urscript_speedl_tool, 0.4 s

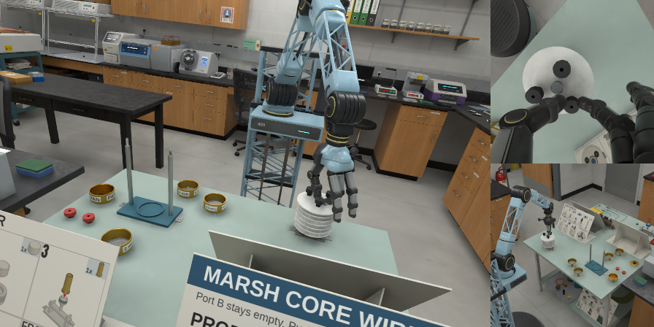R 287 450 773, 0 100 0, 48 0 -88, 15, tips 0 -21 175, 30 94 177, 0 18 176, -30 95 176. Base. Camera 619, 5 43 90, 99 -11 0

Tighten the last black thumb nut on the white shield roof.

speedl(in_tool([0.002, 0.000, 0.000, 0.00, 0.00, -0.01]), a=5)
rq_move(221)
set_thumb([0.000, -0.048, 0.016])
set_index([0.000, 0.000, 0.000])
set_middle([0.000, 0.071, 0.030])
set_ring([0.000, 0.003, 0.000])
set_base([0.000, 0.000, 0.002])
